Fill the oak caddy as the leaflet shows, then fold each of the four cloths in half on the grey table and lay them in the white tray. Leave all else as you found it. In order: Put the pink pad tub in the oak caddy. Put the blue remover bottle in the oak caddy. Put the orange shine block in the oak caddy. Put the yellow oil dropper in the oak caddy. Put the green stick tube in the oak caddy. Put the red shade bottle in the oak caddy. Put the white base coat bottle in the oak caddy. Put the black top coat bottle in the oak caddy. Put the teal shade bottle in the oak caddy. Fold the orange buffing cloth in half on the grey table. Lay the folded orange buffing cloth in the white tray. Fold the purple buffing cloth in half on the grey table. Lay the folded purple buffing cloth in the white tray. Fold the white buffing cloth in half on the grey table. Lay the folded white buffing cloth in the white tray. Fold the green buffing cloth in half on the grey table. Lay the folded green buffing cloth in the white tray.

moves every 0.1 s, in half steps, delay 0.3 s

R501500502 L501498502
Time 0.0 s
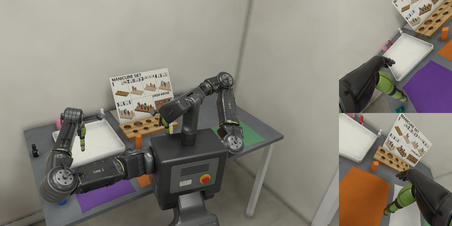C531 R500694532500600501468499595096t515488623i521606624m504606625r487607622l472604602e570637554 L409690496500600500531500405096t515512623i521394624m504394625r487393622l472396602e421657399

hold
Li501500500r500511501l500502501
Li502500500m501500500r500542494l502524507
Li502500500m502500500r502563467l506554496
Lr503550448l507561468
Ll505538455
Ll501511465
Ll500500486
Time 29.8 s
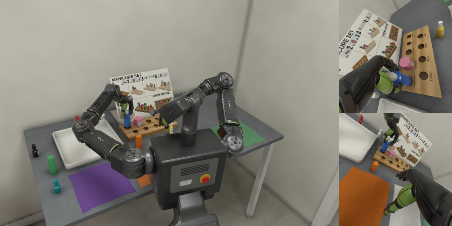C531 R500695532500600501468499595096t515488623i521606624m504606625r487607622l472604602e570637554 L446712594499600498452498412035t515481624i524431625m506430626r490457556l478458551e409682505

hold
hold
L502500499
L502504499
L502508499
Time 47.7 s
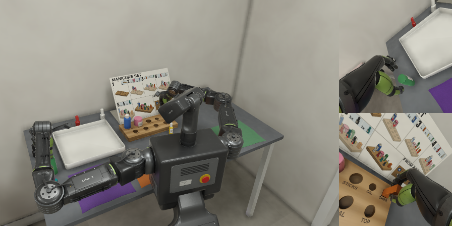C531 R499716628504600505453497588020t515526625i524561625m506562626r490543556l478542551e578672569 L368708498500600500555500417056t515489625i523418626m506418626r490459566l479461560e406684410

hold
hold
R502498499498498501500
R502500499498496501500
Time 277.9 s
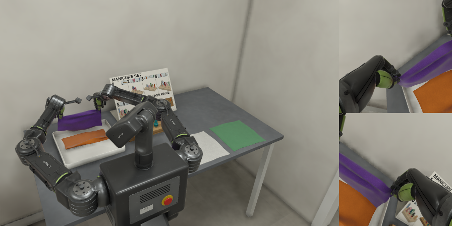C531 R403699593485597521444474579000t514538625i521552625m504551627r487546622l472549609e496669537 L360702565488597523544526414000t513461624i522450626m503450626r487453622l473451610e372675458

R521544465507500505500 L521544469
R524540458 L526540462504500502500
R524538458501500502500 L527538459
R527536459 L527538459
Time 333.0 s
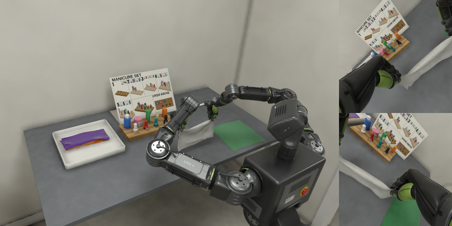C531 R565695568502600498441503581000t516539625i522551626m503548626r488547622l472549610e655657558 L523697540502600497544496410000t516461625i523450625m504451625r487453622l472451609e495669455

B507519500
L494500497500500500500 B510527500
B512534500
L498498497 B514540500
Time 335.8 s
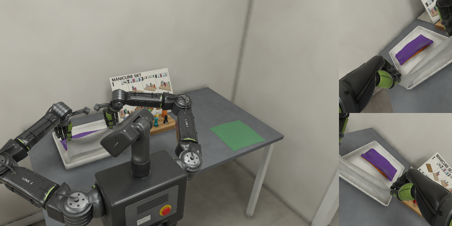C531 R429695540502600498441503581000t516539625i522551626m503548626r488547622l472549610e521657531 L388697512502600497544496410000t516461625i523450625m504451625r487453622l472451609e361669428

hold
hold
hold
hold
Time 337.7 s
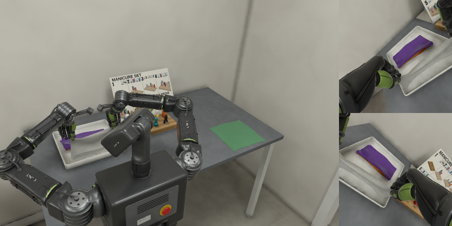C531 R432700547503600496441505581000t516539625i522551626m503548626r488547622l472549610e522661532 L389702519502600496544495410000t516461625i523450625m504451625r487453622l472451609e362671433

R492534514492500493500 L494532513493500495500
R488530519493500495500 L489530520491500496500
R487528521493500495500 L487528521491500496500
R489526520493500495500e478508499 L487528521494500497500
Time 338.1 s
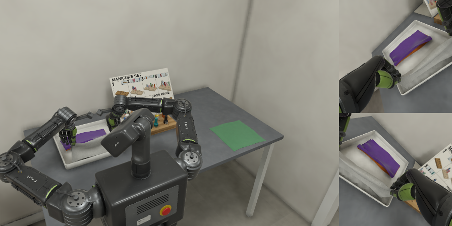C531 R432708547506600492441510580000t516539625i522551626m503548626r488547622l472549610e521665533 L390710519504600492544491410000t516461625i523450625m504451625r487453622l472451609e362674434

R489526520495500496500 L487526521494500497500
R487524521495500496500 L487526521494500497500
R488526523494500497500 L488526523494500497500
R488526523494500497500 L488526523494500497500
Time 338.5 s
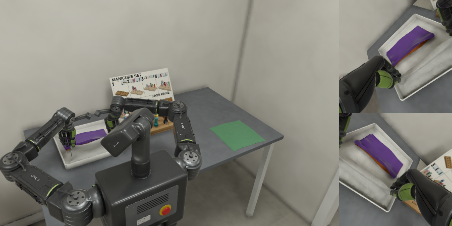C531 R429715552511598485442518579000t516539625i522551626m503548626r488547622l472549610e516668533 L386717524508598484543483411000t516461625i523450626m504451625r487453622l472451609e364677438

R487528521495500496500 L487526521494500497500e517504525
R486526520495500496500 L487526521495500499500
R487526521495500496500 L487526521495500499500
R487524521495500496500 L487526521494498497500
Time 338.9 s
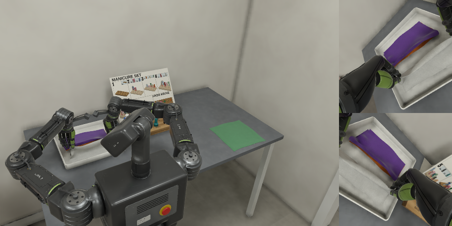C531 R426721557514597481442524578000t516539625i522551626m503548626r488547622l472549610e510671532 L384724529511597479542476412000t516461625i523450626m504451625r487453622l472451609e367680444

R489524520494500497500 L489522520494498497500
R489518518495500496500 L490518519495500499500
R494512513496502498500 L492512514496500498500
R495508507496500498500 L495508507
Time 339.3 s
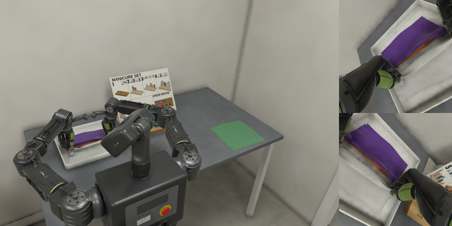C531 R423728561517596477443529577000t516539625i522551626m503548626r488547622l472549610e503675531 L380730534513596474542471414000t516461625i523450626m504451625r487453622l472451609e371681449

R499502503499500498500 L499502503500500500500
hold
hold
hold
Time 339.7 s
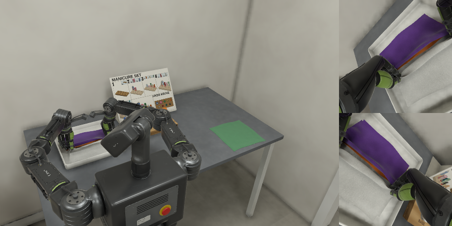C531 R421730564519594473444533576000t516539625i522551626m503548626r488547622l472549610e497678529 L379733537515595471542468415000t516461625i523450626m504451625r487453622l472451609e375683453

R502498499
hold
R500498500t501521492i498489496m501497498r499502500l499502500 L499498498t501482493i497510496m500502499r500497500l499497500
R501498502t500504497i499504500m500510500r499514501l498508501 L498498501t500498498i498494501m500489501r499489501l498488502
R498496504501500502500t499484499i500520500m500523500r499524501l497524501 L498496504t499516500i498479501m500478502r499477502l499476501
R497494506504500502500t499477499i500523500m500526500r499525501l501528499 L497494506501500502500t500522500i500476501m500474501r500478500l501475500
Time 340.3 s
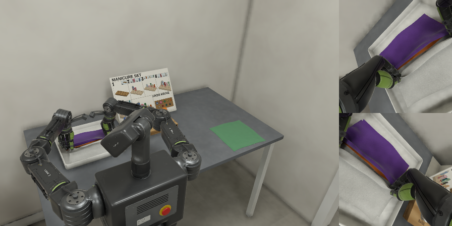C531 R421730564519594474444533576000t516539625i522551626m503548626r488547622l472549610e497678529 L379733537514595471542468415000t516461625i523450626m504451625r487453622l472451609e375683453

R495492507504500502500t500477500i500521499m501518500r501513499 L496492509504500502500t500522500i499478498m500484499r501485499l502485499
R494490510505500504500t500489500i500511499m501510500r501509499l503510498 L494490510506500503500t500511500m500491499r501491498l502492499
R493488511508500507500 L494488510509500504500r500494499l501496499
R494486510511500507500l500501500 L495486507512500505500i500499500
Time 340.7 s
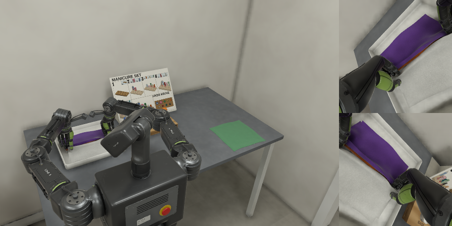C531 R420730566519595475444532577025t515527624i521566627m503568626r486569623l470570611e496678529 L378732538514595472542468415025t515473625i521434627m504431626r487433623l471429611e376683454

R497484506512500509500 L497484506513500506500r500498500
R499482503512500509500 L498480504513500506500
R503478501512500509500e525484507 L500476500514500508500
R505472493512500509500 L503472494516500507500
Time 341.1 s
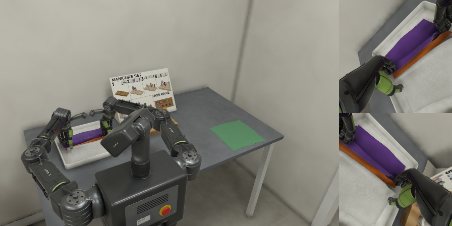C531 R418728568515597480443525578046t515516624i521577626m504578626r487578622l473580609e497677529 L376730541511597478542475413047t515484625i521422625m504423625r487423621l473421609e376682454

R508470486513500511500 L508470486516500507500
R511472480512500509500 L511472480514500508500
R513480483508500507500 L511478482510500506500
R507488492 L506490490
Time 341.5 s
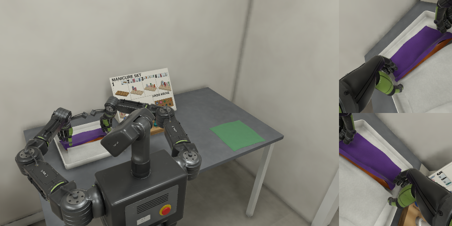C531 R418724569508599489442514580046t515516624i521577626m504578626r487578622l473580609e503674531 L376726542506599488543487411046t515484625i521423625m504423625r487423621l473421609e372681449

hold
R499498498500500500500 L502500499
hold
hold
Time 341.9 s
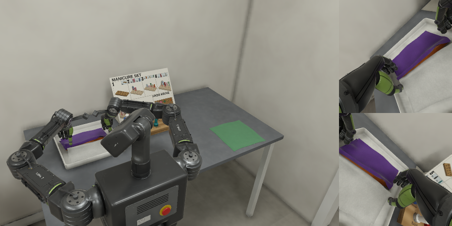C531 R420720566503600496441505581046t515516624i521577626m504578626r487578622l473580609e509672532 L377722539502600496544495410046t515484625i521423625m504423625r487423621l473421609e368680445

R503498498
R505498497 L502496496
R511490487503500501500 L511490487
R522482474504500502500 L522484474503500501500
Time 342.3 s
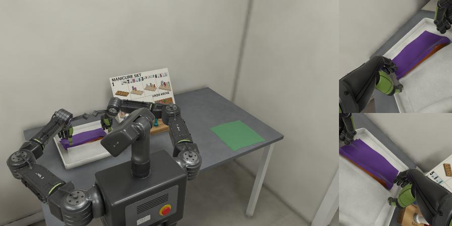C531 R420720566503600496441505581046t515516624i521577626m504578626r487578622l473580609e509672532 L378722539502600495544495410046t515484625i521423625m504423625r487423621l473421609e368680445

R538480457505500504500 L533482458504500502500e483490475
R548482447505500504500 L543484447504500502500e481486467
R550488443e552486502 L549488441
R549492441500500500500 L549492441500500500500
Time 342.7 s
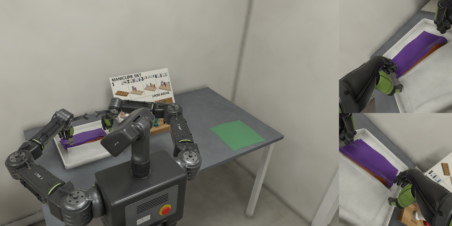C531 R422718564502600497441504581046t515516624i521577626m504578626r487578622l473580609e512671533 L380721536502600496544496410046t515484625i521423625m504423625r487422621l473421609e367680443

R543490447501500502500 L543490450503500501500
R538496455 L537496456
R529494467500500500500 L529496467
R521496476 L521496476
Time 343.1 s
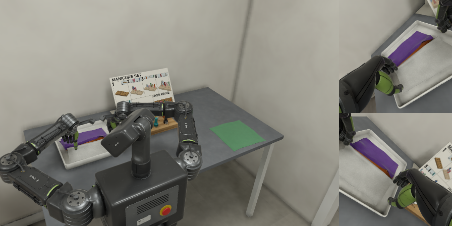C531 R432716552500600500441500581046t515516624i521577626m504578626r487578622l473580609e525667533 L389718525501600498544498410046t515484625i521423625m504423625r487422621l473421609e363677436

R511498487 L511498487
hold
hold
hold
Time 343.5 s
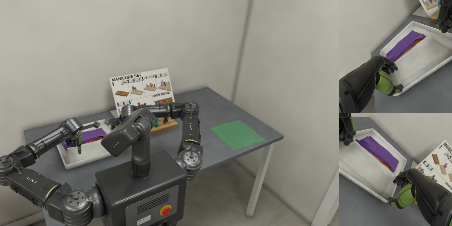C531 R439715545499600501441499581046t515516624i521577626m504578626r487578622l473580609e531667533 L396717517500600499544499410046t515484625i521423625m504423625r487422621l473421609e361677433

hold
B499497500
B498492500
B497486499
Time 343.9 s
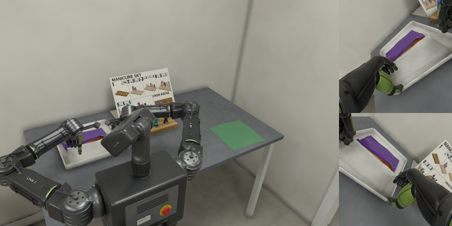C531 R439715544500600500441500581046t515516624i521577626m504578626r487578622l473580609e531667533 L396718517501600499544499410046t515484625i521423625m504423625r487422621l473421609e361677433

B496480499
B495474499
B494469498
B492464498
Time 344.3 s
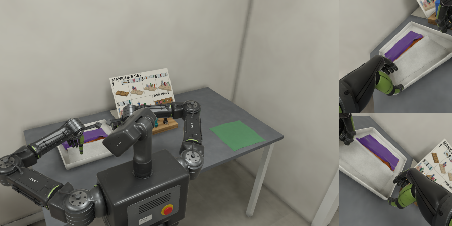C531 R441715545500600500441500581046t515516624i521577626m504578626r487578622l473580609e534667534 L399718518501600499544499410046t515484625i521423625m504423625r487422621l473421609e364677434

B491459498
B490455498
B489450497
B489446497
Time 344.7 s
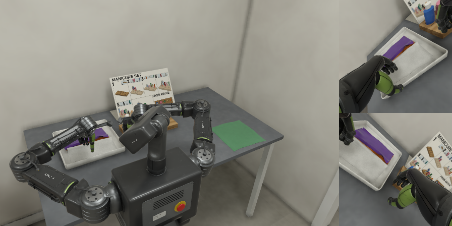C531 R453715549500600500442500581046t515516624i521577626m504578626r487578622l473580609e547667538 L410718522501600499543499410046t515484625i521423625m504423625r487422621l473421609e377677439

B488442497
B487439497
B486436497
B486434497
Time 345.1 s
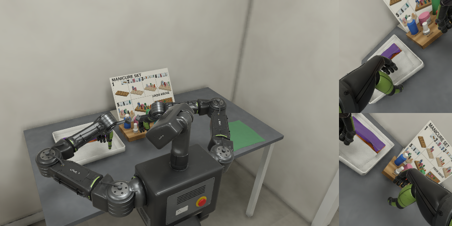C531 R473715556500600500442500582046t515516624i521577626m504578626r487578622l473580609e569667545 L430718529501600499543499410046t515484625i521423625m504423625r487422621l473421609e397677447

B486432497
B485430497
B485429497
B485428496
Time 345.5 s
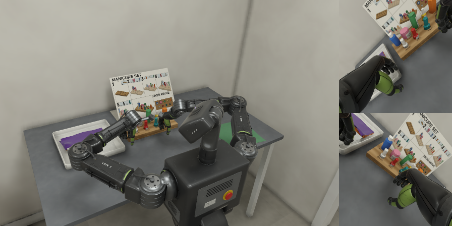C531 R504715567500600500443500582046t515516624i521577626m504578626r487578622l473580609e596667553 L461718540501600499542499409046t515484625i521423625m504423625r487422621l473421609e424677457

B485428496
B484428497
B485429497
B485431496
